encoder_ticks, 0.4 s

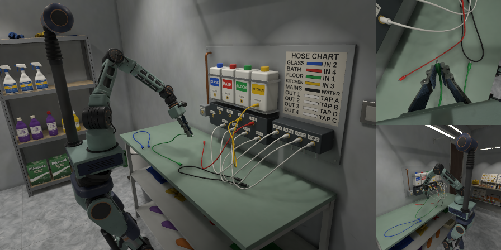R joints -55 44 -47 108 7 32 70, 551 51 157, 27 -38 -88, -82 -57 0, 14. Torso joints 399. Base. Camera -203 -1215 700, 48 82 -32, 85 -53 -6
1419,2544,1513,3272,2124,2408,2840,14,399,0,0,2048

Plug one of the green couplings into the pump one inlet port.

1441,2431,1534,3244,2053,2426,2682,8,399,0,0,2048
